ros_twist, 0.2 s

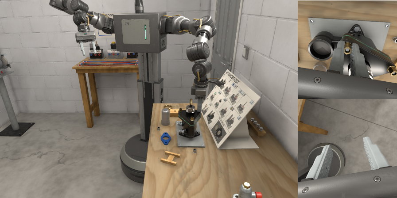R 508 -136 384, 28 33 -90, 77 -64 0, 56. L 578 545 148, 0 0 -100, 99 14 0, 12. Base. Camera 1542 676 630, -84 -35 -41, -37 93 -3

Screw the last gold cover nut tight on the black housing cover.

right_twist: {linear: {x: 0.000, y: 0.000, z: 0.000}, angular: {x: 0.00, y: 0.00, z: 0.00}}
right_gripper: {position: 0.056}
left_twist: {linear: {x: 0.000, y: 0.000, z: 0.000}, angular: {x: 0.00, y: 0.04, z: -2.08}}
left_gripper: {position: 0.000}
cmd_vel: {linear: {x: 0.000, y: 0.000}, angular: {z: 0.00}}
